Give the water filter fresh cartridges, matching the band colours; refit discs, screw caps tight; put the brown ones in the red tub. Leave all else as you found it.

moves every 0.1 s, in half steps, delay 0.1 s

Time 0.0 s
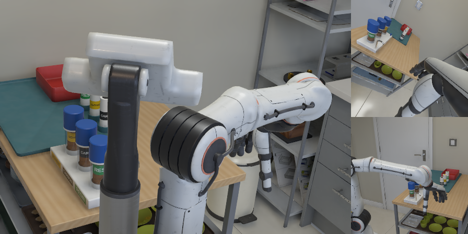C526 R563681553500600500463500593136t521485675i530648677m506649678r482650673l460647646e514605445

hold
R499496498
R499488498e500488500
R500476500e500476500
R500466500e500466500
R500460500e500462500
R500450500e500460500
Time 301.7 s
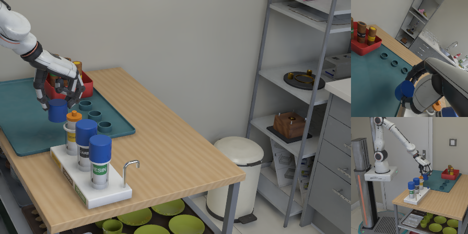C526 R426688639500600501585499552049t521530676i534601678m509601677r486558581l469558574e343554567

R506472488498494501500t503533491i497482496m500485495r499502498l500501499
R506474488500492500500
R506472488500492500500
R507470487500490500500
R507470487498488501500
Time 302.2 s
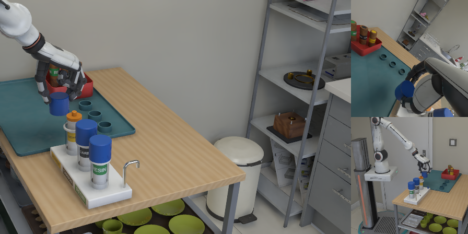C526 R428681636500600500582500558049t521530676i534601678m509601677r486560580l469560572e338554562

R509472485498486501500
R507474487500482500500
R508472488500476500500
R508470488500472500500
R509470485500468500500
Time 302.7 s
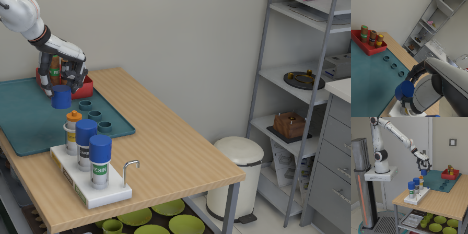C526 R430673632500600500570500571049t521530676i534601678m509601677r486560580l469560572e335554560

R510468484500462500500
R512470483501454502500
R514474479500448503500
R516482475498440501500
R518492471498434501500
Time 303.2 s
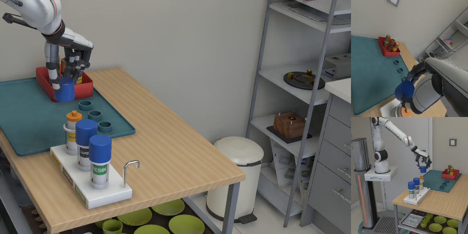C526 R434665628501600501534499594049t521530676i534601678m509601677r486560580l469560572e338554562

R521498468497426502500
R522504467497420502500
R524508466498416504500
R523510464497414505500
R521510465495416504500
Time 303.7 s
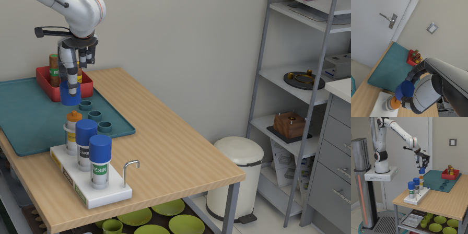C526 R440664620501600502461499592049t521530676i534601678m509601677r486560580l469560572e361558567

R518510471495426504500
R512508480495448504500
R504506489494476502500
hold
R498502497
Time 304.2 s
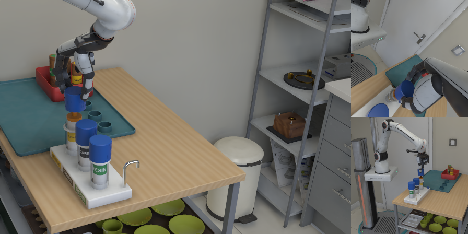C526 R443666615500600501423499563049t521530676i534601678m509601677r486560580l469560572e378565572

hold
hold
hold
R496498498
hold
R496498498
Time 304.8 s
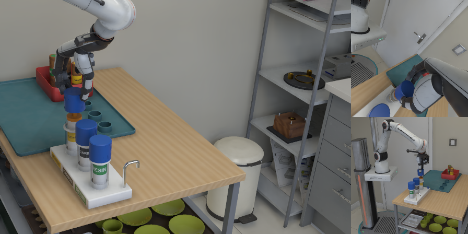C526 R443666614500600500423500564049t521530676i534601678m509601677r486560580l469560572e378565572

hold
hold
R496518501
R493538501
R493544501t504532492r500501499
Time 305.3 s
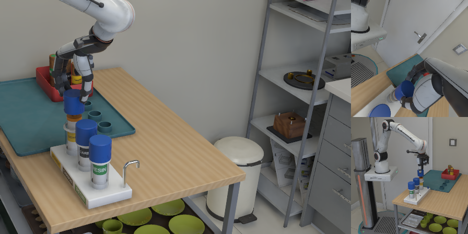C526 R442669615500600500423500564049t521530676i534601678m509601677r486560580l469560572e378565573

R497538500
R499530498
R499524498
R497512500
hold
